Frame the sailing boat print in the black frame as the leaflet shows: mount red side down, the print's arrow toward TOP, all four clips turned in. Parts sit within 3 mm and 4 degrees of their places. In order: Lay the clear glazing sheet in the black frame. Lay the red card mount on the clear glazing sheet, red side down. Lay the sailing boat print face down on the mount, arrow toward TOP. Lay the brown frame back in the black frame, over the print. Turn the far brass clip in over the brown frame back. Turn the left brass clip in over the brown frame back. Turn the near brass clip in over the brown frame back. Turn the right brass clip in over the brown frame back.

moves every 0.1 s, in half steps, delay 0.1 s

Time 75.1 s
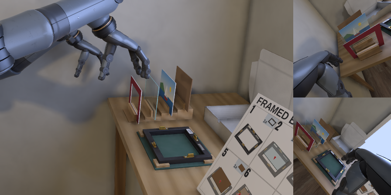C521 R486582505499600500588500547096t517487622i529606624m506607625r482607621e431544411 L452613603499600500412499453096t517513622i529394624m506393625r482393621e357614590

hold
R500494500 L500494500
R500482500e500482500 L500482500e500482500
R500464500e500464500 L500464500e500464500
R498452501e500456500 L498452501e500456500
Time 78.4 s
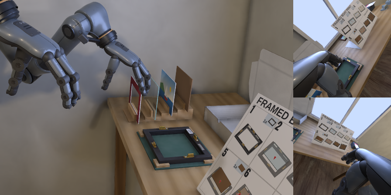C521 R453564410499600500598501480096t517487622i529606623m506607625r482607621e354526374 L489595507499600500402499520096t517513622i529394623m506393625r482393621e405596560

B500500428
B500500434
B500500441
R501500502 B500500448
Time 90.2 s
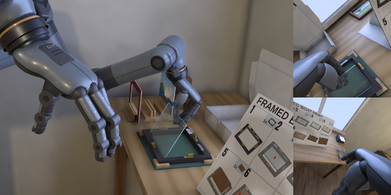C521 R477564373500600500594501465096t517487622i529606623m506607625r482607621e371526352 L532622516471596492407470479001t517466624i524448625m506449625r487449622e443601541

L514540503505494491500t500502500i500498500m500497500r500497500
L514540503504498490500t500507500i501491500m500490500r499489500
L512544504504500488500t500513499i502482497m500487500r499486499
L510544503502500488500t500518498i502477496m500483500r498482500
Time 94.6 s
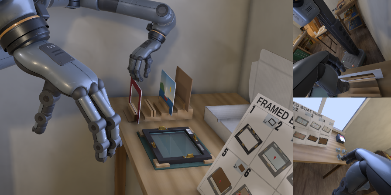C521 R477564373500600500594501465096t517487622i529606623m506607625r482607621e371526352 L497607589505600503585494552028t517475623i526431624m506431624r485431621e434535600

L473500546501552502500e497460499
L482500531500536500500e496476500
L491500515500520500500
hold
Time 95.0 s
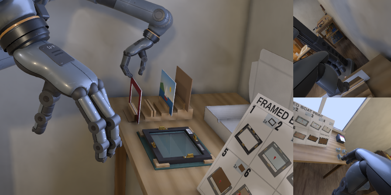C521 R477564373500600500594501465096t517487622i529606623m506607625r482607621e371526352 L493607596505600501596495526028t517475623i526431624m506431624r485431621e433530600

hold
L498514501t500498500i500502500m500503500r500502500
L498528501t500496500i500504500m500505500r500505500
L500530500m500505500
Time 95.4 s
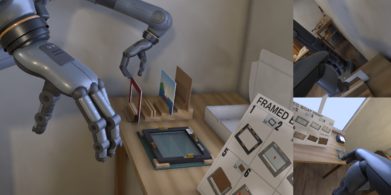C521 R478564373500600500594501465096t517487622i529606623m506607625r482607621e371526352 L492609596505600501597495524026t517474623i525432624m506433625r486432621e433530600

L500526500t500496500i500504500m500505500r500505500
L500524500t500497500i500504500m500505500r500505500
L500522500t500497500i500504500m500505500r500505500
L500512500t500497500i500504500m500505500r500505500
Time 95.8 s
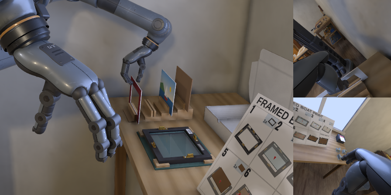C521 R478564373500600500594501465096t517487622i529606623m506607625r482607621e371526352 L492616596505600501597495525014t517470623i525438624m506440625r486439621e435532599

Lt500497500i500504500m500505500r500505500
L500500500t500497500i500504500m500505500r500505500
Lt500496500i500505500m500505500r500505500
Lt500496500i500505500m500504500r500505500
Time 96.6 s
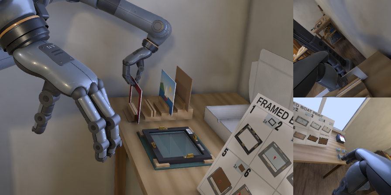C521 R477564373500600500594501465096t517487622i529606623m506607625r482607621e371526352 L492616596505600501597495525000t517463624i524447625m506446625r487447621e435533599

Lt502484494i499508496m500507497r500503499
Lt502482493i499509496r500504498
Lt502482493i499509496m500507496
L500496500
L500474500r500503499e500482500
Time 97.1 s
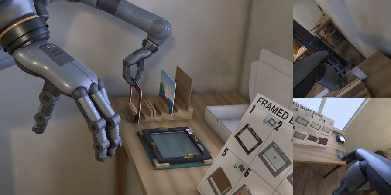C521 R477564373500600500594501465096t517487622i529606623m506607625r482607621e371526352 L492616596505600501597495524000t517462623i524448624m506448625r487448621e435533599

L501448497m500507497
L505440474
L512444450501498502500
L519466425
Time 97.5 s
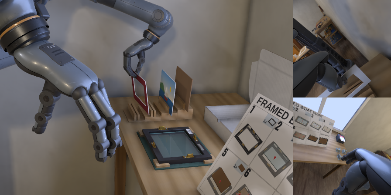C521 R477564373500600500594501465096t517487622i529606623m506607625r482607621e371526352 L493606592505600501597494525000t517461623i524447624m506448625r487449621e433529599

L527488407500492500500e543470483
L531500403501474497500e545468479
L533502406502456495500e534482484
L532502420502440495500e518498492
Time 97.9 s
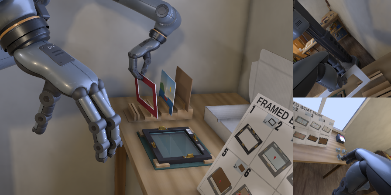C521 R478564373499600500594501465096t517487622i529606623m506607625r482607621e371526352 L500603570506600505591493541000t517461623i524447624m506448625r487449621e442523595

L532502431502426495500e506500498
L532504441504422494500
L531506444504422494500
L531506444505422496500e493500503
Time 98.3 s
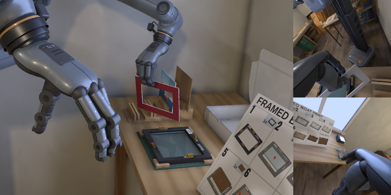C521 R477563373500600500594501465096t517487622i529606623m506607625r482607621e371526352 L506604557506599512555487583000t517461623i524447624m506448625r487449621e443522595

L534504445506420498500e494500502
L534502445507420497500e498498501
L534504445507422497500e504498498
L534506445506422500500
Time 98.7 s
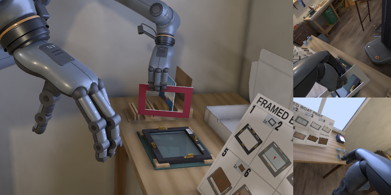C521 R477564373500600500594501465096t517487622i529606623m506607625r482607621e371526352 L513605545497598520500480598000t517461623i524447624m506448625r487449621e443521595

L536504446507422501500
L536504446507422501500
L536504444505422502500
L534504447503422503500
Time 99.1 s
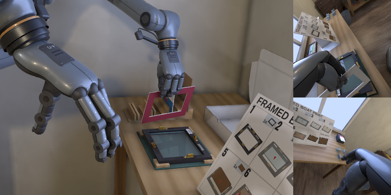C521 R478564373500600500594501465096t517487622i529606623m506607625r482607621e371526352 L519605534483597520447474581000t517461623i524447624m506448625r487449621e447525594

L535504449503422503500
L535504449504422505500
L533504448504422505500
L531506450502426506500
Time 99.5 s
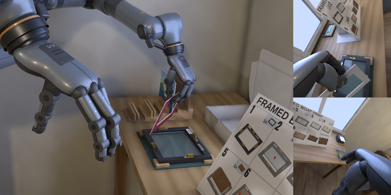C521 R477563373500600500594500465096t517487622i529606623m506607625r482607621e371526352 L525606524471595510415470544000t517461623i524447624m506448625r487449621e452537592

L527510456500434506500
L518520469500454504500
L510530483501474502500
L504522494500488500500
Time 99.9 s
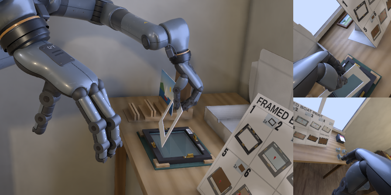C521 R478564373500600500594501465096t517487622i529606623m506607625r482607621e371526352 L530609515466594498406466505000t517461623i524447624m506448625r487449621e460549585

hold
L498500501
hold
L500502500
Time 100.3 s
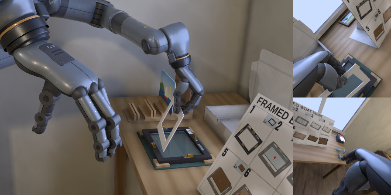C521 R477564373500600500594501465096t517487622i529606623m506607625r482607621e371526352 L530611514466594497406466502000t517461623i524447624m506448625r487449621e461552583

L504510500502502499500
L509520501504504500500
L507524501
L503522501500500500500
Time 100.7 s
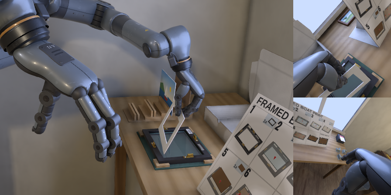C521 R478564373500600500594501465096t517487622i529606623m506607625r482607621e371526352 L532615515466594499406466503000t517461623i524447624m506448625r487449621e462554582

L498516501500496500500
L496510502500494500500
L493506503500488500500
L487502505500482500500
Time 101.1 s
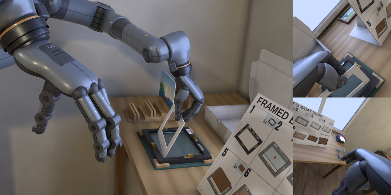C521 R477564373500600500594501465096t517487622i529606623m506607625r482607621e371526352 L531617515466594497406466498000t517461623i524447624m506448625r487449621e461555582

L488500507500480500500
L490500506500482500500
L493498503500490500500
L496500502
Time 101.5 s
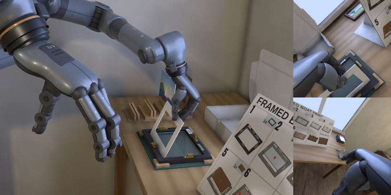C521 R477564373500600500594501465096t517487622i529606623m506607625r482607621e371526352 L529617516467594493407466487000t517461623i524447624m506448625r487449621e460555583

hold
hold
L504506498501496497500t502488496i499508497m500505498
L508514499502492495500t501496499i500503499m500502499r500501500
L513524501502490495500t500501500i500499500m500499500r500499500
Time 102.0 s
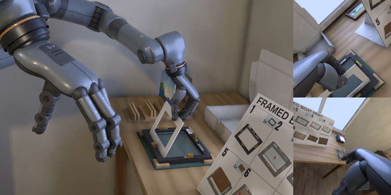C521 R477564373500600500594501465096t517487622i529606623m506607625r482607621e371526352 L529618516468595493407467485000t517461623i524447624m506448625r487449621e460556583

L513534501504490494500t500501500i500498500m500499500r500499500
L513542499505490491500t500501500i500498500m500498500r500498500
L515542500504492490500t500502500i500497500m500497500r500498499
L516542502502494488500t500505500i501494500m500493500r499492500
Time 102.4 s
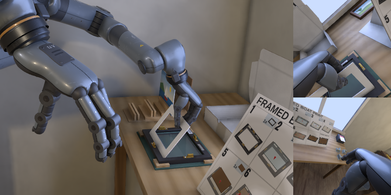C521 R478564373500600500594501465096t517487622i529606623m506607625r482607621e371526352 L533625516474596494406473477001t517464623i524445624m506446625r487446621e460561580

L514540503502498488500t500512500i501488500m500487499r499486500
L510538504503500490500t500516500i501484500m500484499r498482500
L510534503503500490500t500519501i502482501m500481500r498482500
L507528501503500490500t500519500i502482500m500481500
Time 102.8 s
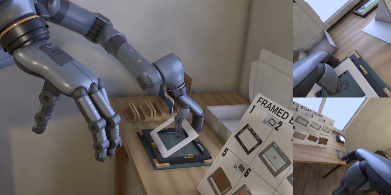C521 R477564373500600500594501465096t517487622i529606623m506607625r482607621e371526352 L536633517480598495405480476023t517474623i525434624m506434624r486433621e460565579

L504522500501500493500t500515500i501485500m500485500r499486500
L507512501t500508500m500491500r499490500
L510504503
L510498503
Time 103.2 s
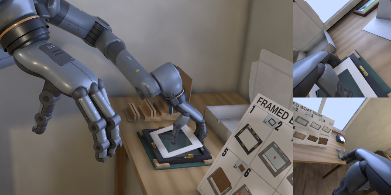C521 R477564373500600500594501465096t517487622i529606623m506607625r482607621e371526352 L537638517485599496404484476062t517493624i527414625m506414624r484416621e459567578

L510498504r500499500
L512498504
L514494503
L512482502
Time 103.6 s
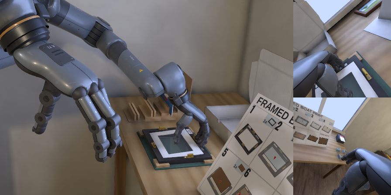C521 R478564373500600500594501465096t517487622i529606623m506607625r482607621e371526352 L540638518485599496404484476064t517494624i527413625m506413625r484413621e460567577

L508470503
L503454501
L500444500e507470512
L500462500
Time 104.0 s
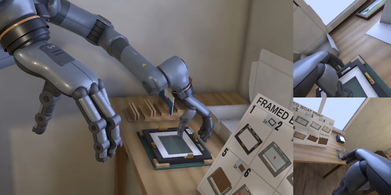C521 R478564373500600500594501465096t517487622i529606623m506607625r482607621e371526352 L542630518485599496404485476064t517494624i527413625m506413625r484413621e461563578

L501486502
L500500500
hold
L499498503500502500500t500498500i500503500m500503500r500503500
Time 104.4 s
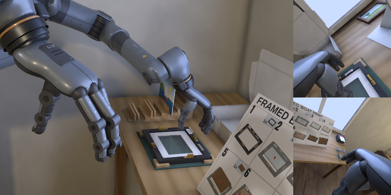C521 R478564373500600500594501465096t517487622i529606623m506607625r482607621e371526352 L542627518485599496404484476064t517494624i527413625m506413625r484413621e462562579

L494488518500518500500t500493500i499509500m500508500r501508500
L491476536501538497500t500489500i499512500m500512500r501512500
L488464555501558497500t500489500i499512500m500512500r501512500
L484458565499570498500t500490500i499510500m500510500r501510500
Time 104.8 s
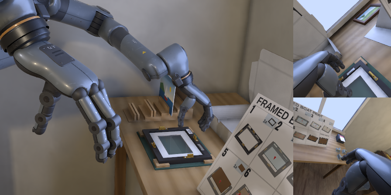C521 R478564373500600501594501465096t517487622i529606623m506607625r482607621e371526352 L541624522485599498402485489051t517488624i526421625m506420625r484420621e459557583

L481454570499576498500t500491500i500505500m500505500r500505500
L481456570499576498500t500500499i500501500m500501500r500503500
L484458565497570499500t501493498i500505499m500504499
L486458562497566499500t500500499i500501500m500501500
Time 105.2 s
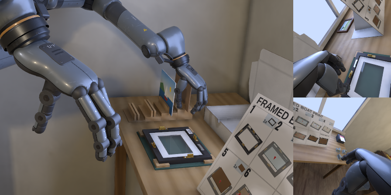C521 R477563373500600500594501465096t517487622i529606623m506607625r482607621e371526352 L537614539489599507413487548033t517479623i526430625m506429625r485430621e450530593

L486462562499566498500t500492499i500504499m500502499
L486466562500566500500t501487498i500506499m500503499
L485470563498568501500t500501501i500500501m500500501
L482474566496572502500t500505501i500497501m500499501
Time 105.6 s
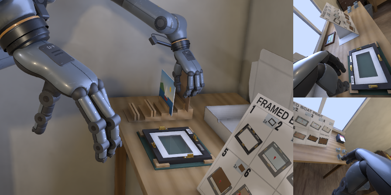C521 R477564373500600501594501465096t517487622i529606623m506607625r482607621e371526352 L534606552494599511446488584018t518468622i525436624m506433624r485430621e448522593

L481478570496576502500
L482484572496578502500
L480490573496578502500e526548494
L480498573498576501500
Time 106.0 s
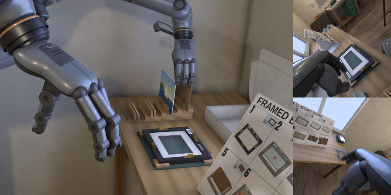C521 R477564373500600500594501465096t517487622i529606623m506607625r482607621e371526352 L531601568501600509500491600028t517476623i525431625m506431625r485430621e450530593

L482500572499576503500
L480502573499578503500
L480502573499578503500
L482502572502576504500
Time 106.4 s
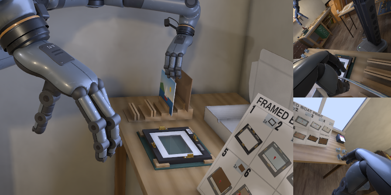C521 R478564373500600500594501465096t517487622i529606623m506607625r482607621e371526352 L528601581505600506548492587028t517476623i525431625m506431625r485430621e455537590

L482502572502576504500
L482502568502572504500e522504485
L485502558502562504500e513490490
L489500546502548504500e510484494
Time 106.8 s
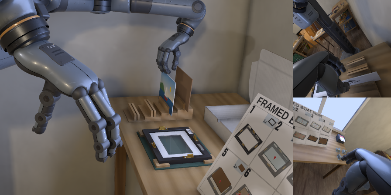C521 R478563373500600500594501465096t517487622i529606623m506607625r482607621e371526352 L524601598506600502590494544028t517476623i525431625m506431625r485430621e461539586

L491500530502532504500
L496500512503514501500
L499500503502504499500
hold
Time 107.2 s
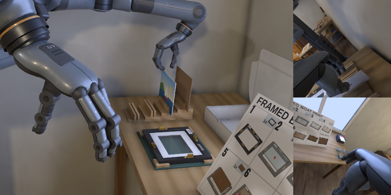C521 R478564373500600500594501465096t517487622i529606623m506607625r482607621e371526352 L523601603505600501597495525028t517476623i525431625m506431625r485430621e462538586

hold
L496516500501498502500t500496501i500505500m500505500r500505500
L493532499
L495534498500498500500t500495500i500505500m500505500r500505500
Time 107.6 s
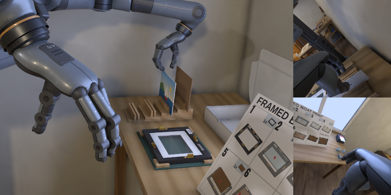C521 R477564373500600500594501465096t517487622i529606623m506607625r482607621e371526352 L522604603505600501597495525024t517474624i525434625m506434625r486433621e462539586

L497530499t500494500i499505500m500505500r500505500
L500526500t500495500i500505500m500505500r500505500
L500520500t500495500i499506500m500505500r500505500
L500512500t500495500i499506500m500506500r500505500
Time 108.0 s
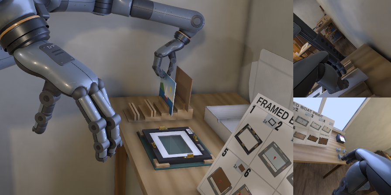C521 R478564373500600500594501465096t517487622i529606623m506607625r482607621e371526352 L522609603505600501596495526013t517469624i525439625m506439625r486438621e462541585

L500504500t500495500i499506500m500506500r500505500
Lt500495500i499506500m500506500r500505500
Lt500495500m500505500r500505500
Lt500498499i500502499m500501499r500505500
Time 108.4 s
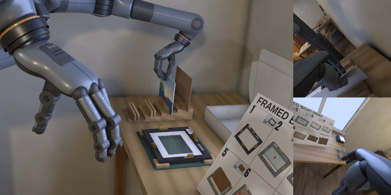C521 R478564373500600500594501465096t517487622i529606623m506607625r482607621e371526352 L522611603505600501596495526001t517463624i524446625m506446625r487444621e462542585

Lt501491497i500505498m500502498r501507500
Lt502484494i499508496m500504497r500505499
Lt502479491i499511495m500505497
Li499510496r500505498
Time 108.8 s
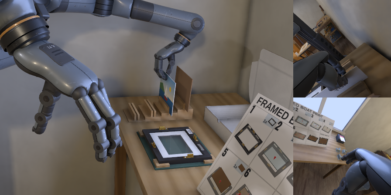C521 R478564373500600500594501465096t517487622i529606623m506607625r482607621e371526352 L522611603505600501596495526000t517462623i524449624m506448624r487448622e462542585

Lt502480492
Lr500505498
Lr500506497
L500496500m500504499
L500470500
L498446494
L494448459
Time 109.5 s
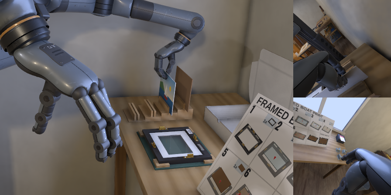C521 R478564373499600500594501465096t517487622i529606623m506607625r482607621e371526352 L522607603505600501596495526000t517462623i524449624m506448624r487449622e461539586

L489464420500498500500
L486482398500494500500t503481492i499511495r500503499
L488496392500486500500
L495504394501464497500e491482504
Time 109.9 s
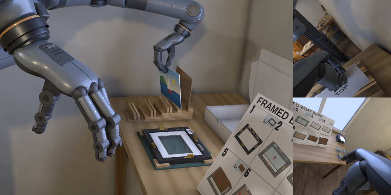C521 R477564373500600500594501465096t517487622i529606623m506607625r482607621e371526352 L520600586506600502596494529000t517461623i524447625m506448624r487450621e456534589

L501506398502440495500
L507504413502426495500
L509506427502418495500
L512506435505416496500
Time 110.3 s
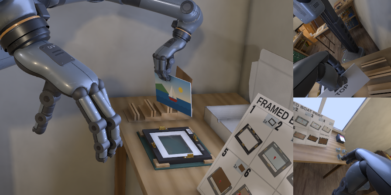C521 R478564373500600500594501465096t517487622i529606623m506607625r482607621e371526352 L520601566507599509573489567000t517461623i524447625m506448624r487450621e454529591

L513506436505416496500
L515506436506416498500
L515506436506416500500
L516508435508416499500
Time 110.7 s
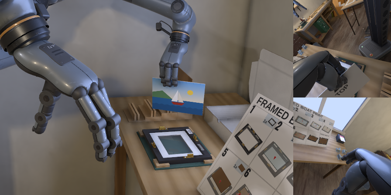C521 R478564373500600500594501465096t517487622i529606623m506607625r482607621e371526352 L522603554502599516527484595000t517461623i524447625m506448624r487450621e451525592

L515508437508416499500
L517506437507416501500
L518506439505416502500
L517506437505416502500
